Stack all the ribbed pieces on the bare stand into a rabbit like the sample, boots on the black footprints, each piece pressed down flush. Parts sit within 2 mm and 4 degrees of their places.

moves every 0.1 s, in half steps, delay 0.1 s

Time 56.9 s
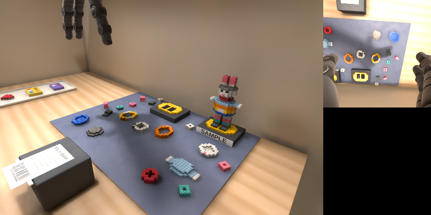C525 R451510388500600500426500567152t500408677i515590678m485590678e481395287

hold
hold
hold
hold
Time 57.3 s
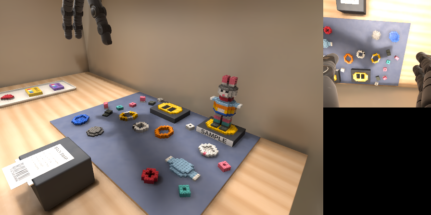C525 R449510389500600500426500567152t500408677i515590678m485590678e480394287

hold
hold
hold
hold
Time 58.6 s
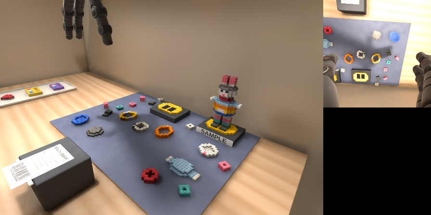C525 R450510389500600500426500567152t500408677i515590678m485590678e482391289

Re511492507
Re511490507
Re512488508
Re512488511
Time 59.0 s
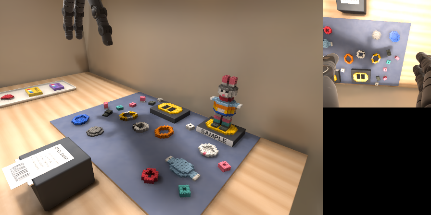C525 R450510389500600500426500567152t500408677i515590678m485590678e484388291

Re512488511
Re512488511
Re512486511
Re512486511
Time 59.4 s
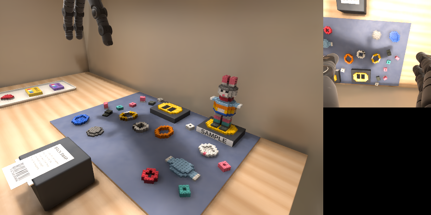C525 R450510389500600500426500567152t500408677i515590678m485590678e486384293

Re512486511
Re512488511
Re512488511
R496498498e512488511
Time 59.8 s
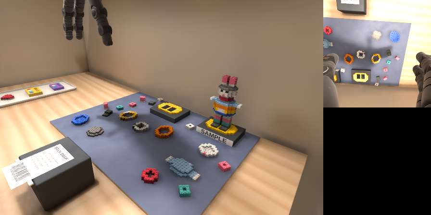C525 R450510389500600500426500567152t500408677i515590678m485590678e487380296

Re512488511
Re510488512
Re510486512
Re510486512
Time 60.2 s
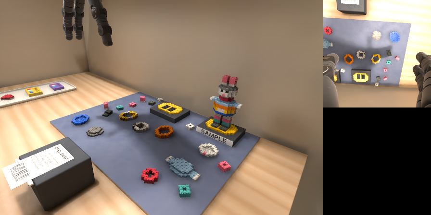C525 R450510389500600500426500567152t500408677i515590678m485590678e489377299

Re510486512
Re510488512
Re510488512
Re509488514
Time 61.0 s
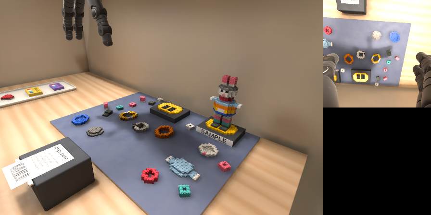C525 R450510389500600500426500567152t500408677i515590678m485590678e492369305

Re507488512
Re507488512
R497496500e506488511
Re505492509
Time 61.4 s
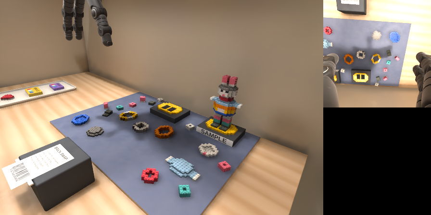C525 R450510389500600500426500567152t500408677i515590678m485590678e493365308

Re505494506
Re504496505
Re504496505
R496496498e504496505
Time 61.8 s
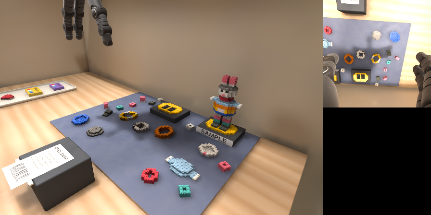C525 R450510389500600500426500567152t500408677i515590678m485590678e493364309

Re502496506
hold
Re503500500
hold
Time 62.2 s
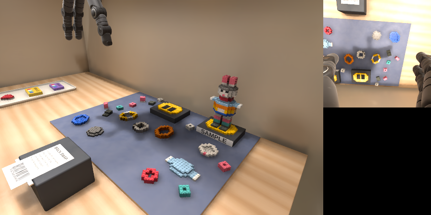C525 R450510389500600500426500567152t500408677i515590678m485590678e493362310

Re503500500
hold
hold
hold
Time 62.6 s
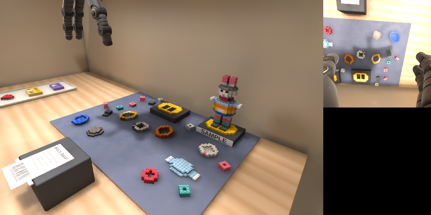C525 R450510389500600500426499567152t500408677i515590678m485590678e494362311

hold
hold
R497496500
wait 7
R496514511507514496500t500503500i500497500m500497500e517550489
R497530521513530494500t500512500i500489500m500489500e523576487
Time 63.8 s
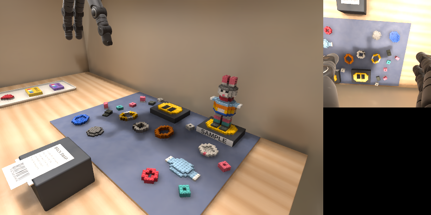C525 R450510389500600501426499568152t500408677i515590678m485590678e495365310

R499546527516542494500i500488500m500488500
R500550534519548495500t500510499i500490499m500490499
R499556540520554496500t500508499i500490499m500490499
R498560541520556499500t500507500i500489500m500489500e505572509
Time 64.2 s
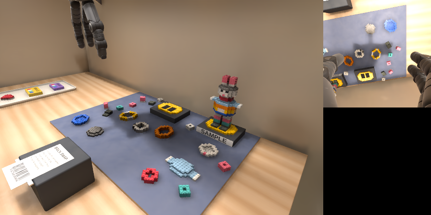C525 R450520396505599512451492587131t500422677i515576678m485576678e497380310

R498562541521556501500t500506500i500488500m500488500e502570512
R499562543524556501500t500506500i500488500m500488500
R499564543524558504500t500507500i500488500m500488500
R499564543525558505500t500508500i500488500m500488500
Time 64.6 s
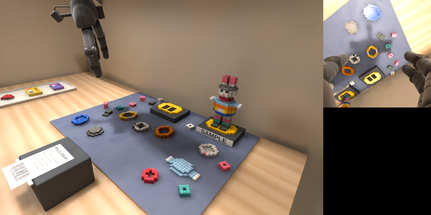C525 R450534406511597523491478597108t500431677i515561678m485561678e497395313

R499562543526556507500t500508500i500488500m500488500e497582500
R498562541526554507500t500509500i500488496m500488496e496582498
R496558539528550508500t500509500i500488490m500488490e495584491
R497556537528546508500t500510500i500487483m500487483e496584485
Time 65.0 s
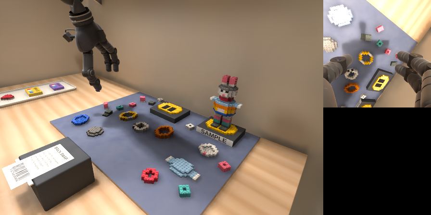C525 R451548415517593533531463587082t500441677i515545676m485545676e496412314

R498548533528540508500t500509500i500488487m500488487e494574484
R498540525524532507500t500511493i500489492m500489492
R499520514515520503500t500512488i500490498m500490498
R497504505t500512484i500489499m500489499
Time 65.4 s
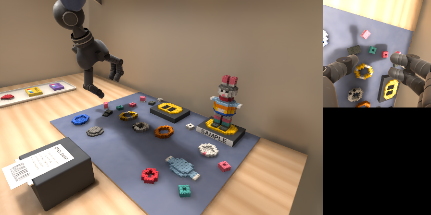C525 R451557422522588543555453568053t500454673i515530660m485530660e495424312

Rt500512488i500495500m500495500
Rt500509494i500495500m500495500
Rt500507498
Rt500505500i500498500m500498500
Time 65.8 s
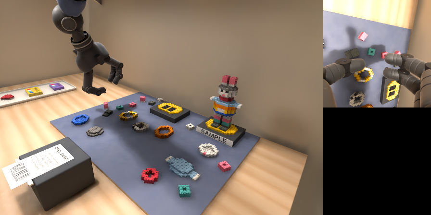C525 R451557422523587544556451567032t500468659i515523660m485523660e495425311

R494496499t500505500
R493496501i500499500m500499500
Rt500506498i500496498m500496498
Rt500501500i500499500m500499500
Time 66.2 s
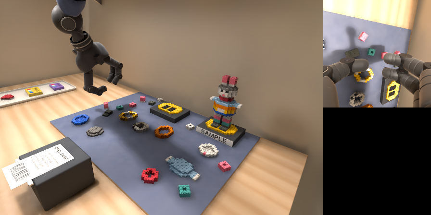C525 R451557422523587544556451567023t500474659i515520660m485520660e494425311

Rt500505499i500497499m500497499
Rt500502501i500502501m500502501
Re503514487
Re504536471
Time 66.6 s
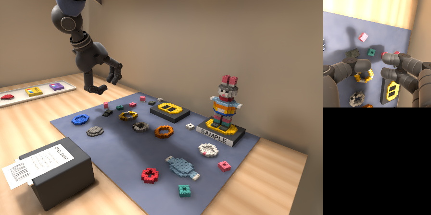C525 R451557422523587544556451567017t500478658i515518659m485518659e494425311

Re503556456
Re500564453
R496496501502500499500e497580443
Re494576448
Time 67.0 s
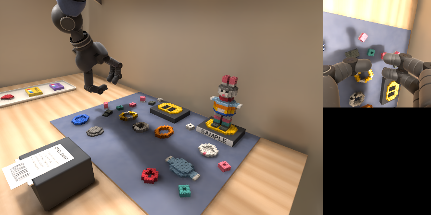C525 R451557422522587544557452567019t500478659i515520660m485520660e494438302

Re491564458
Re488564461
Re485564460
Re482564460
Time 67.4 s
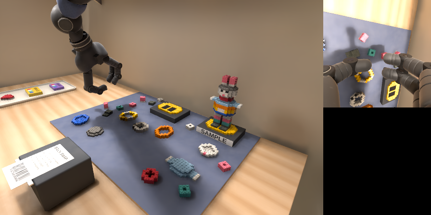C525 R450557422522587545556451567019t500478659i515520660m485520660e492451294

Re481562464
Re479562465
Re475562466
Re472562469
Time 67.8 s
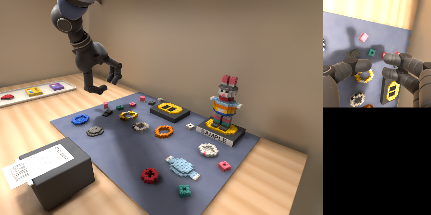C525 R451557422522587545556451567019t500478659i515520660m485520660e487464287

R496498501e470560470
Re469560471
Re466558474
R496498498500500500500e464558475
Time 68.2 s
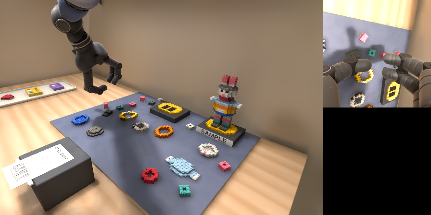C525 R451557422522587545556451567019t500478659i515520660m485520660e480477282

R497498500e461558475
Re458556478
R496498501e458554480
Re456554482
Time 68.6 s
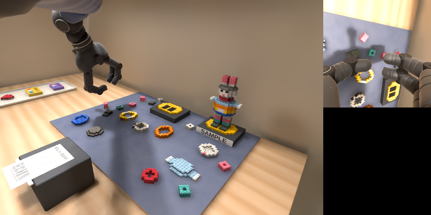C525 R451557422522587545557452567019t500478659i515520660m485520660e472489277

Re452554483
Re449552485
Re447550486
Re446550488
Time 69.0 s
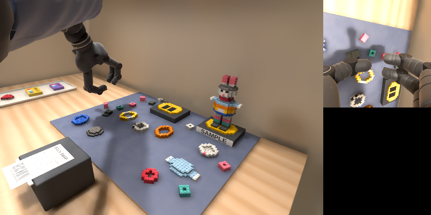C525 R451557422522587545557452567019t500478659i515520660m485520660e461501274

Re444548489
R496498501e444546492
Re442542493
Re442542493
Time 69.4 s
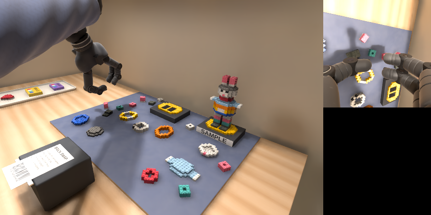C525 R451557422522587545557451567019t500478659i515520660m485520660e448511273

Re442538496
Re443536497
Re443532497
Re443530497
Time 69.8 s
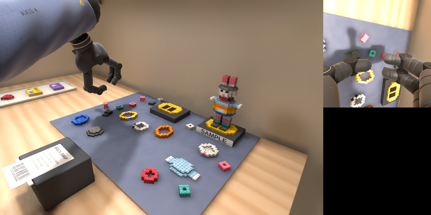C525 R451557422522587545557451567019t500478659i515520660m485520660e434519273

R494496499e446528501
Re449524501
Re459518500
hold
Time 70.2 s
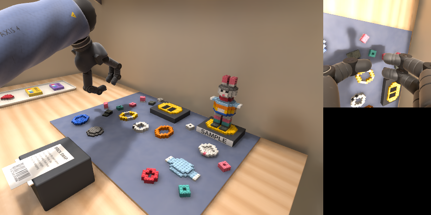C525 R451557422522587545557452567019t500478659i515520660m485520660e422525273

hold
hold
hold
Re484506500
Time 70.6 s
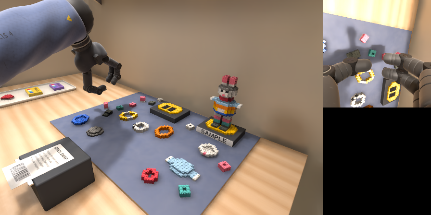C525 R451557422522587545557451566019t500478659i515520660m485520660e422525273

Re456516503
R493498501e440522506
Re441520504
Re446516503
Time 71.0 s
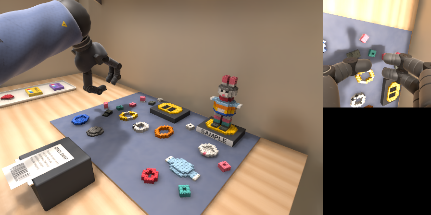C525 R450557422522587545557451566019t500478659i515520660m485520660e409529274

Re453512500
Re459510500
Re463508502
Re466508502
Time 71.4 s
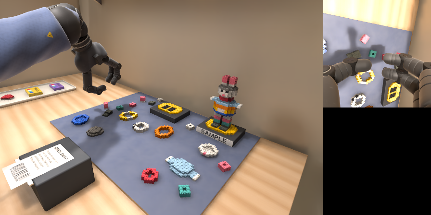C525 R451557422522587545557452567019t500478659i515520660m485520660e399532275

R498496501e454508504
Re434512511
R490498500500500500500
R497496500500500497500
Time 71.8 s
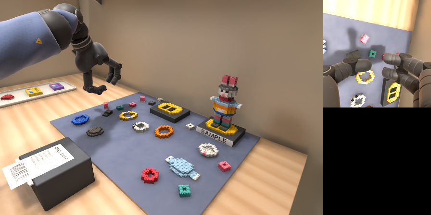C525 R451557422522587545557452567019t500478659i515520660m485520660e390534276

hold
hold
hold
R496506498496516511500
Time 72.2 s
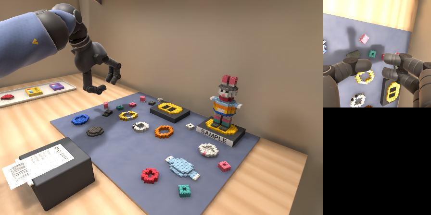C525 R451557422522587545556451566019t500478659i515520660m485520660e391533275

R497516497491532523500
R495524497489546530500
R496528495489554530500
R496532493487560529500
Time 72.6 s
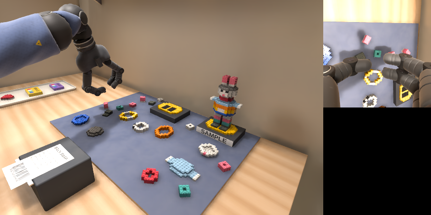C525 R450562421517592535579466552019t500478659i515520660m485520660e384533285

R496532493487564529500
R498532494486566524500
R496532495485566523500
R498530494484564518500
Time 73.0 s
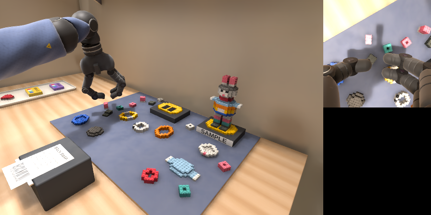C525 R450570419510598519599488511019t500478659i515520660m485520660e388530292

R495530494483560517500
R498526494480550514500
R497520497480540511500
R499508498487524506500
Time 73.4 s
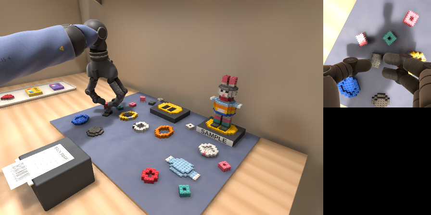C525 R450576418502600504596499471019t500478659i515520660m485520660e394527299

hold
hold
hold
R496510501
